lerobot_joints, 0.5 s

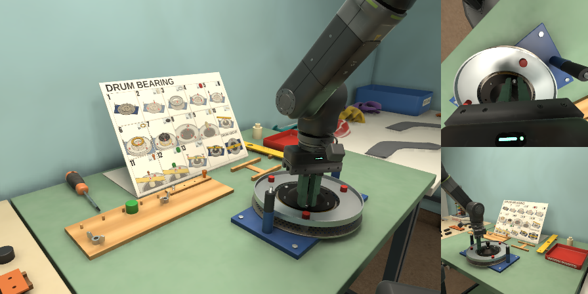R joints 39 29 113 0 38 24, 292 -272 907, 0 0 -100, 89 46 0, 13. Torso joints 464. Base. Camera 320 348 1239, 24 -91 -34, -96 -27 2
{"j1.pos": 38.9, "j2.pos": 29.2, "j3.pos": 112.6, "j4.pos": -0.2, "j5.pos": 38.0, "j6.pos": 23.8, "grip.pos": 12, "t1.pos": 464.4, "forward.pos": 0.0, "left.pos": 0.0, "turn_left.pos": 0.0}

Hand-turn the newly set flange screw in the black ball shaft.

{"j1.pos": 39.1, "j2.pos": 29.4, "j3.pos": 112.3, "j4.pos": 0.2, "j5.pos": 38.2, "j6.pos": -43.7, "grip.pos": 12, "t1.pos": 464.4, "forward.pos": 0.1, "left.pos": 0.0, "turn_left.pos": 0.0}
